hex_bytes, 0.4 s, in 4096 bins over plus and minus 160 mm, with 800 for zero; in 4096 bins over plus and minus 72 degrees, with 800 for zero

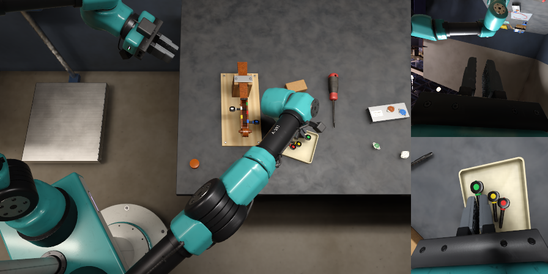R 312 990 353, 54 83 -18, -36 3 -93, 5. L -86 683 452, 83 40 -38, 40 4 91, 14. Camera 1041, 0 95 32, 100 0 0

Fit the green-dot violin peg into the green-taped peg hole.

96E8E362E92981C872FFF764A90BBD90371DB13DAD
